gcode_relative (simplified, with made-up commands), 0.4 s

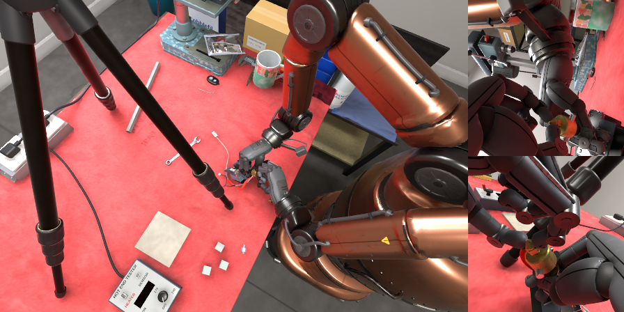R 121 -476 814, 58 19 -79, 61 -74 28, 0, tips 13 45 100, 19 35 103, 4 30 98, -8 37 47. L 115 -456 863, -11 -73 -67, 73 40 -55, 1, tips 15 -28 90, 16 -46 91, 5 -36 61, -8 -34 54. Camera 358 -435 1466, -38 -15 -91, -49 87 6

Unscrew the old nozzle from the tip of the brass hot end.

T2 G91 G1 X0.7 Y1.3 Z-1.0 A8.1 B22.3 C22.9 S0.0
T2 M100 (index) 0.2 1.0 -0.6
T2 M100 (ring) 0.0 -1.0 -1.4
